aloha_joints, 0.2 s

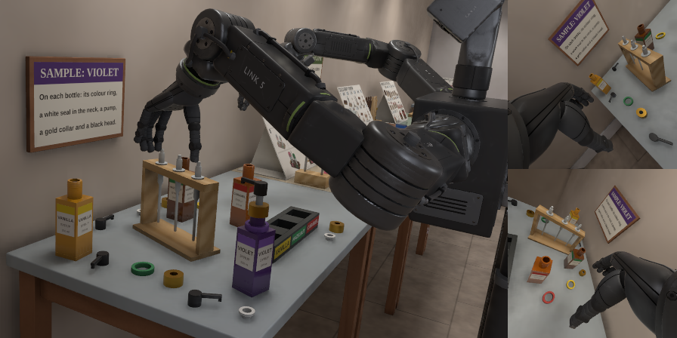R joints 125 45 -111 94 116 -56 -3, 551 -140 1084, 0 0 -100, 68 74 0, 81, tips 13 -10 103, 18 89 104, 3 90 105, -11 90 102, -24 88 86. L joints 73 92 -46 111 95 -79 10, 433 417 1073, -1 -1 -100, -98 19 1, 72, tips 13 3 104, 18 -81 105, 3 -82 105, -10 -83 102, -24 -83 88. Torso joints 646. Base. Camera -18 1077 1249, 41 -88 -24, -89 -44 9
[1.272, 1.604, -0.795, 1.936, 1.652, -1.379, 0.180, 0.90, 0.013, 0.003, 0.104, 0.018, -0.081, 0.105, 0.003, -0.082, 0.105, -0.010, -0.083, 0.102, -0.024, -0.083, 0.088, 2.187, 0.783, -1.944, 1.638, 2.031, -0.983, -0.053, 1.00, 0.013, -0.010, 0.103, 0.018, 0.089, 0.104, 0.003, 0.090, 0.105, -0.011, 0.090, 0.102, -0.024, 0.088, 0.086, 0.646, 0.000, 0.000, 0.000]

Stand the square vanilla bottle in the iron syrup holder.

[1.318, 1.372, -0.845, 1.807, 1.451, -1.424, 0.286, 0.66, 0.013, -0.016, 0.105, 0.018, -0.072, 0.106, 0.003, -0.076, 0.105, -0.010, -0.081, 0.102, -0.024, -0.081, 0.089, 2.189, 0.784, -1.945, 1.640, 2.033, -0.983, -0.053, 1.00, 0.013, -0.010, 0.103, 0.018, 0.089, 0.104, 0.003, 0.090, 0.105, -0.011, 0.090, 0.102, -0.024, 0.088, 0.086, 0.645, 0.000, 0.000, 0.000]
